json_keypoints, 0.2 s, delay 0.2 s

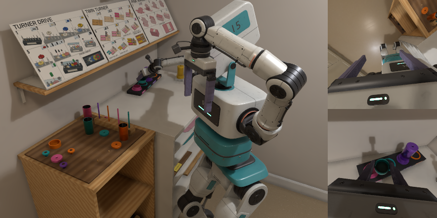R 112 -886 100, 17 -76 -63, -97 -22 0, 57. L 275 133 425, 0 0 -100, 0 -100 0, 128. Base. Camera 755 893 876, -37 -80 -48, -91 42 0
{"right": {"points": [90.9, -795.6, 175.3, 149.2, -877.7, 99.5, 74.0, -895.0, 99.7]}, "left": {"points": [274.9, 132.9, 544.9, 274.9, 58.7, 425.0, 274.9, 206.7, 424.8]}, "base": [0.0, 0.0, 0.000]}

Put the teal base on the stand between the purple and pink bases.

{"right": {"points": [70.7, -831.2, 165.5, 116.4, -903.7, 75.1, 50.0, -914.5, 75.2]}, "left": {"points": [275.1, 132.7, 544.9, 275.1, 58.5, 425.0, 275.1, 206.5, 424.9]}, "base": [0.0, -0.1, 0.000]}
